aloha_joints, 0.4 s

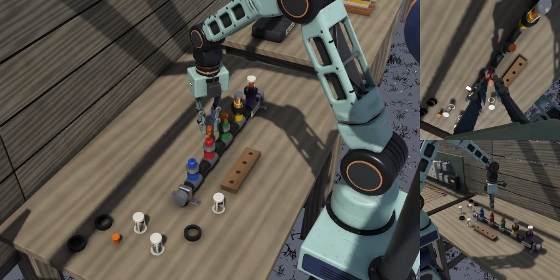R joints 3 27 -12 105 7 49 17, 496 -102 165, 0 0 -100, -58 -81 -1, 19. Torso joints 416. Base. Camera -74 765 1004, 41 -63 -65, -84 -54 -1
[0.057, 0.464, -0.201, 1.828, 0.124, 0.860, 0.305, 0.14, 0.416, 0.000, 0.000, 0.000]

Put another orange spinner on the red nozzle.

[0.058, 0.470, -0.203, 1.834, 0.123, 0.846, 0.304, 0.12, 0.416, 0.000, 0.000, 0.000]
